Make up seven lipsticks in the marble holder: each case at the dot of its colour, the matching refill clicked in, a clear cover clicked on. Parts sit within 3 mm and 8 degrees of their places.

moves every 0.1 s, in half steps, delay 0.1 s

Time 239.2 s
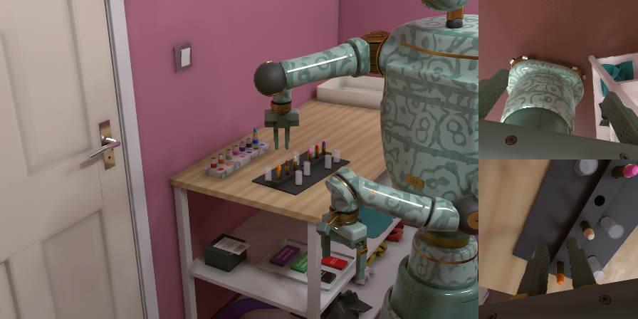C522 R528675699500600502600500499022e517597630 L555697556499600499445500584110e625657542

R512518470
hold
R501500498497500501500
hold
hold
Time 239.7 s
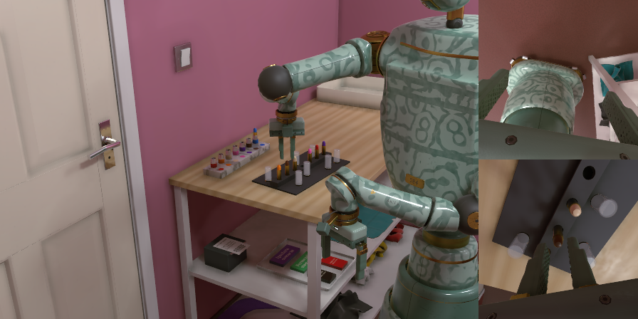C522 R531679691500600501600500499022e519598624 L555697556499600499445500584110e625657542

R500518500
R498534499
R500538500
R502534501
R500520500
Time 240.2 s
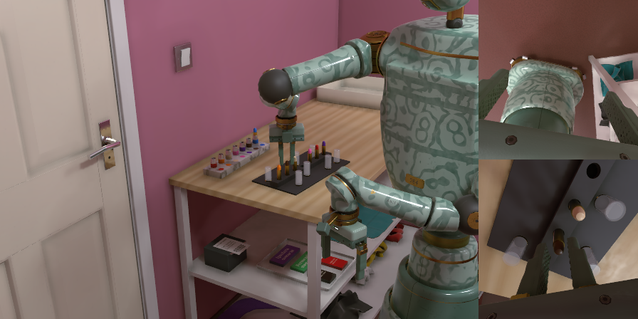C522 R531685691500600500600500499022e520601625 L555697556499600499445500584110e625657542

hold
hold
R502498501500500500477
hold
hold
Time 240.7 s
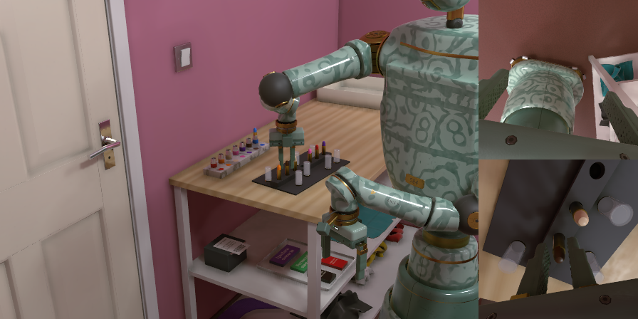C522 R531687691500600500600500499013e520603626 L555697556499600499445500584110e625657542

hold
hold
hold
R500462500
R498426503
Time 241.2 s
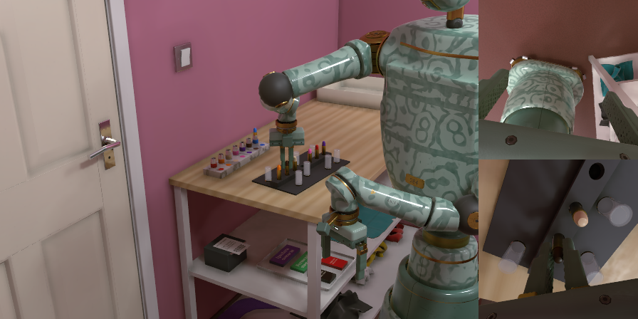C522 R531687691500600500600500499012e520603626 L555697556499600499445500584110e625657542

R489414521
R479424546
R468450572
R461474591
R456492598
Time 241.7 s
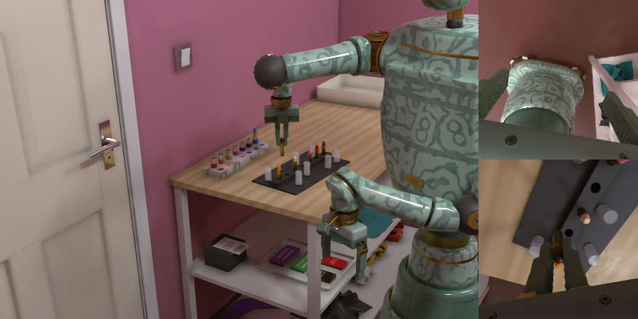C522 R526669700500600500600500499012e516592632 L555697555499600500445500584110e625657542

R456502598
R456506598e498520588
R454506598
R454506598
R456506598
